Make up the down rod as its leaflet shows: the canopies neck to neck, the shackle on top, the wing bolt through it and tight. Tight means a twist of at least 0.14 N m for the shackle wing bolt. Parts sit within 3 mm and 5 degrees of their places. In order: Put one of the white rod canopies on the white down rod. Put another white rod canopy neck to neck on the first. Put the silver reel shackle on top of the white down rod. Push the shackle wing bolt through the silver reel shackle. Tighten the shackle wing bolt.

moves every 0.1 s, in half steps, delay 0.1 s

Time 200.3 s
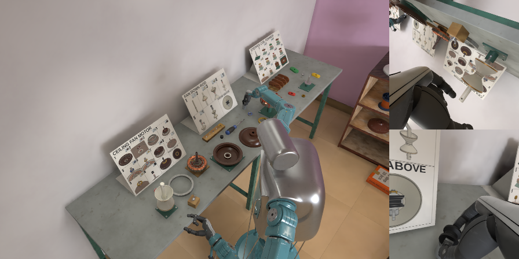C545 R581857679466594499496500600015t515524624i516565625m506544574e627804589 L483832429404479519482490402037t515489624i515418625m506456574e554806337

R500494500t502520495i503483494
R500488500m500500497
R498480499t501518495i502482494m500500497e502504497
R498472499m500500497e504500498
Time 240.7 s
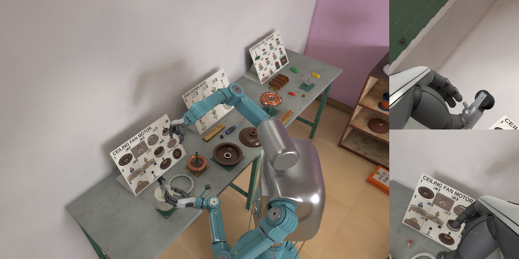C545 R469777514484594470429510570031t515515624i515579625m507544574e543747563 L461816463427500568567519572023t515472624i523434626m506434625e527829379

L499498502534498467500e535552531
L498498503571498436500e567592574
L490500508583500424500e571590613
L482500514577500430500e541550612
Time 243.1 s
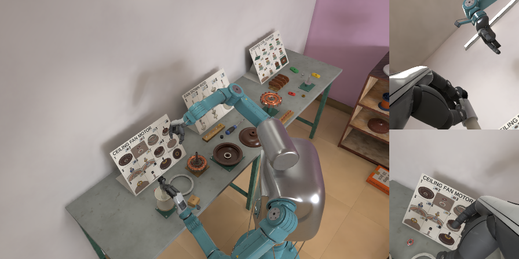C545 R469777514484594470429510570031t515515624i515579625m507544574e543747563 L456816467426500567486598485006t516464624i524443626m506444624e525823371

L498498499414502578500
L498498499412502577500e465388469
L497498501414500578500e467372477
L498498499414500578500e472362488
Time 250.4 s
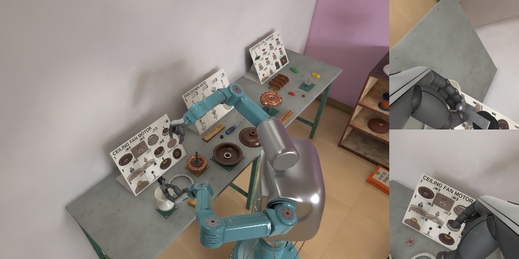C545 R469777514484594470429510570031t515515624i515579625m507544574e543747563 L457816467423500564530412536014t515467624i523437626m507440625e509767384

Lt500506500i500496500
Lm500497501
hold
hold
L501500498t500502500i501499500m500498500
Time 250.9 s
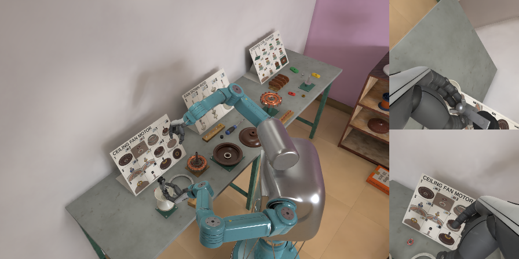C545 R469777514484594470429510570031t515515624i515579625m507544574e543747563 L457816467423500564530412536026t515473624i523432626m507433625e509767384

L506500494t500508500i501493500m500492500
L512500489t501510500i500491500m500490500
L529500476i500492500
L548500461t500504500
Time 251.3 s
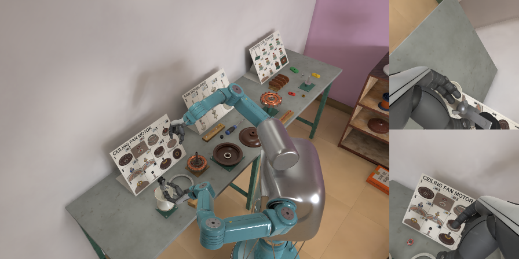C545 R469777514484594470429510570031t515515624i515579625m507544574e543747563 L460816465423500564530412536043t515482624i524424626m507424625e510767381

L562500449e519496451
L569500442e524498447
L558500452e521500454
L538500469
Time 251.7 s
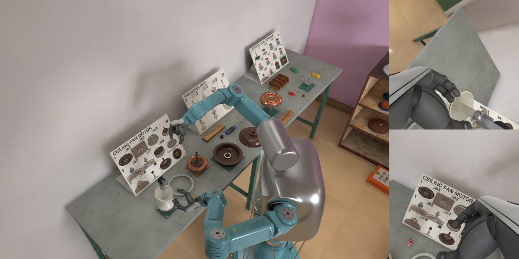C545 R469777514484594470429510570031t515515624i515579625m507544574e543747563 L472816454423500564530412536046t515483624i524423626m507423625e514767373

L518502486
hold
L500500500
hold
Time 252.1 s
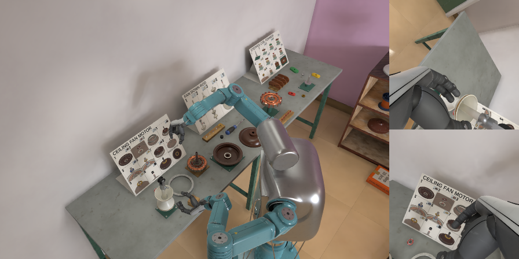C545 R469777514484594470429510570031t515515624i515579625m507544574e543747563 L476816451423500564530412536046t515483624i524423626m507423625e516767369

hold
hold
hold
hold
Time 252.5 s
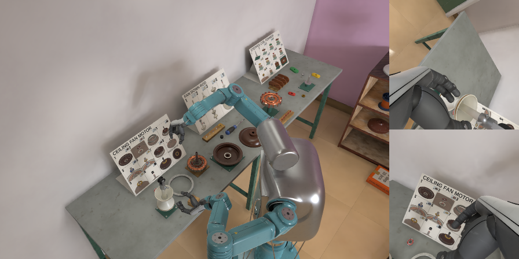C545 R469777514484594470429510570031t515515624i515579625m507544574e543747563 L476816452423500564530412536046t515483624i524423626m507423625e516767369

hold
hold
hold
hold
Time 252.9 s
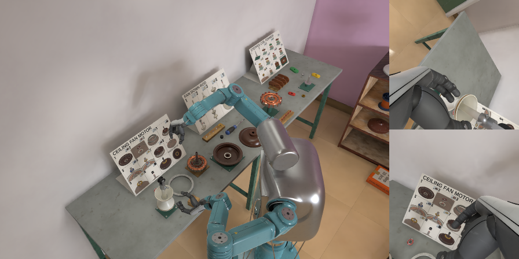C545 R469777514484594470429510570031t515515624i515579625m507544574e543747563 L476816452423500564530412536046t515483624i524423626m507423625e516767369

done
